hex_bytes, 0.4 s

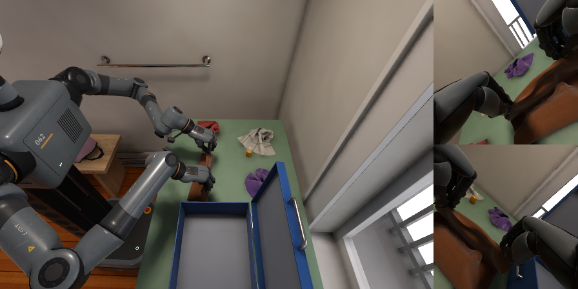R -61 725 426, 19 98 1, 98 -19 7, 0, tips 17 45 120, 24 56 124, 6 55 124, -13 51 121. L -50 730 593, 19 98 -3, -97 19 17, 0, tips 15 -37 125, 24 -49 124, 6 -49 126, -13 -48 121. Base. Camera 825, -2 76 65, 100 2 0

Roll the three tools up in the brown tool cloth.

83465E7D770D7F87FEFFF80080080080080080080080080080080080082F9777C08E67F97FEFFF800800800800800800800800800800800800800800800
